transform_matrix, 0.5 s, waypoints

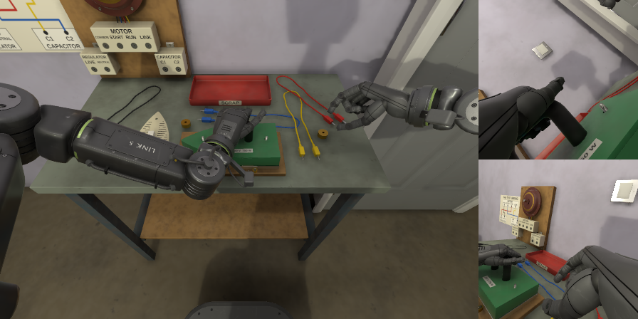R 467 -197 152, 6 64 -77, 88 33 34, 15, tips 13 20 104, 13 59 105, 5 37 63, -8 34 55, -18 33 50. L 528 -13 72, 70 -23 -68, -63 25 -73, 0, tips 55 -80 67, 19 -45 67, 4 -42 63, -10 -39 59, -24 -40 55. Base. Head 0 52. Camera 128 -2 453, 61 0 -79, 0 -100 0
right matrix: -0.467 0.882 0.064 0.467 0.701 0.325 0.635 -0.197 0.539 0.342 -0.770 0.152; gripper: 0.015; thumb: 0.013 0.020 0.104; index: 0.013 0.059 0.105; middle: 0.005 0.037 0.063; ring: -0.008 0.034 0.055; little: -0.018 0.033 0.050
left matrix: -0.339 -0.632 0.697 0.528 -0.940 0.247 -0.234 -0.013 -0.024 -0.735 -0.678 0.072; gripper: 0.000; thumb: 0.055 -0.080 0.067; index: 0.019 -0.045 0.067; middle: 0.004 -0.042 0.063; ring: -0.010 -0.039 0.059; little: -0.024 -0.040 0.055
base: 0.000 0.000 0.000
head: -0.001 0.909

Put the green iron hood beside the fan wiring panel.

right matrix: -0.467 0.882 0.064 0.468 0.701 0.325 0.635 -0.196 0.539 0.342 -0.770 0.151; gripper: 0.016; thumb: 0.013 0.021 0.104; index: 0.013 0.058 0.105
left matrix: -0.332 -0.637 0.695 0.528 -0.943 0.246 -0.225 -0.013 -0.028 -0.730 -0.683 0.090; thumb: 0.054 -0.080 0.068; index: 0.019 -0.043 0.062; middle: 0.004 -0.041 0.057; ring: -0.010 -0.039 0.056
head: -0.004 0.907
